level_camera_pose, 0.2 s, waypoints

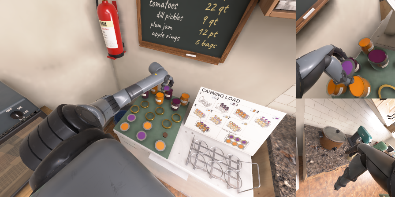R 626 298 -112, 2 100 1, 97 -2 25, 96, tips 17 -13 122, 29 106 123, 6 107 125, -18 107 121. L 139 579 624, 1 100 0, -77 0 -64, 64, tips 17 -6 123, 27 -85 124, 6 -86 125, -13 -41 65. Base. Camera 740, 0 75 66, 100 0 0
R657574222502600501597498525096t500500500i500500500m500500500r500500500 L535645406501600500423500436064t500500500i500500500m500500500r500500500 B500500500

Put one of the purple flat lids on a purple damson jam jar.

L536645417500600501427500431049t500497500i500502500m500501500
